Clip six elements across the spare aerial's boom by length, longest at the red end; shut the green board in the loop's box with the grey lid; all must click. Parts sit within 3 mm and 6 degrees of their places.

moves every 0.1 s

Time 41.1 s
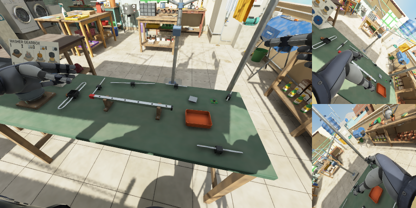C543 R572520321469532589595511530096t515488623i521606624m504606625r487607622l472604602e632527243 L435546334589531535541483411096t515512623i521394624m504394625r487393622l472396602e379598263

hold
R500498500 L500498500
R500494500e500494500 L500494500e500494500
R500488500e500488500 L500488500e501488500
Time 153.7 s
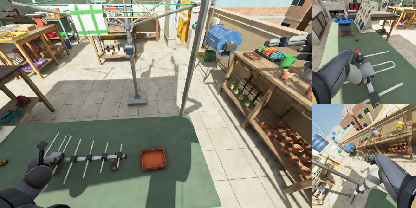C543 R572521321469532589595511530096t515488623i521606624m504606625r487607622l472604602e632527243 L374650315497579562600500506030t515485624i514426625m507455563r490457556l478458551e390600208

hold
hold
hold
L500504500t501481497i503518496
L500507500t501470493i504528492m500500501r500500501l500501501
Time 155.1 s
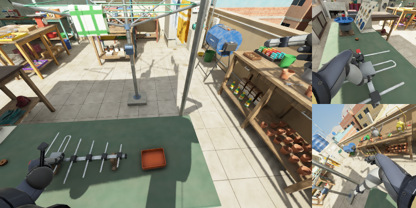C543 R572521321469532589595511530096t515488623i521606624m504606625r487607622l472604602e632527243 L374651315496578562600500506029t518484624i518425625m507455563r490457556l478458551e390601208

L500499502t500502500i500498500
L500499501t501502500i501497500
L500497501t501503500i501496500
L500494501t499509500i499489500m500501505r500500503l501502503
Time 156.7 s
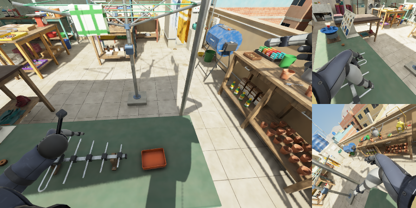C543 R572520321469532589595511529096t515488623i521606624m504606625r487607622l472604602e632527243 L400623335508578562599500487062t515506624i515401626m507457574r490460566l479461559e379600236

L527488518500505500500e500503534
L521492513500504499500e501503525
L514495509500503499500
L507498505
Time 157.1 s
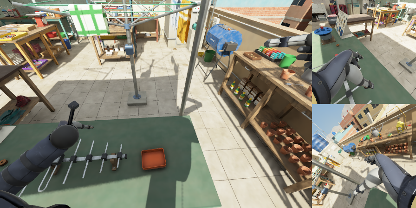C543 R572521321469532589595511529096t515488623i521606624m504606625r487607622l472604602e632527243 L410619341512578561598500482062t515506624i515401626m507457574r490460566l479461559e379602248

L502499502500501500500
hold
hold
hold
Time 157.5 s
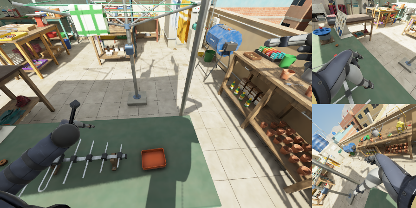C543 R572521321469532589595511530096t515488623i521606624m504606625r487607622l472604602e632527243 L410619342512578561598500481062t515506624i515401626m507457574r490460566l479461559e379602248

hold
hold
hold
hold
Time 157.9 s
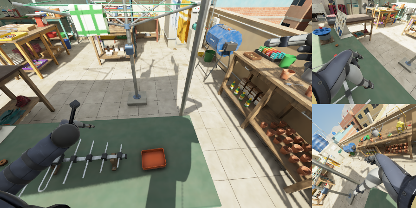C543 R572521321469532589595511530096t515488623i521606624m504606625r487607622l472604602e632527243 L410619342512578561598500481062t515506624i515401626m507457574r490460566l479461559e379602248

hold
hold
hold
hold
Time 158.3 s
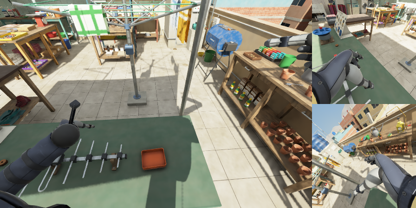C543 R572521321469532589595511530096t515488623i521606624m504606625r487607622l472604602e632527243 L410619342512578561598500481062t515506624i515401626m507457574r490460566l479461559e379602248

done
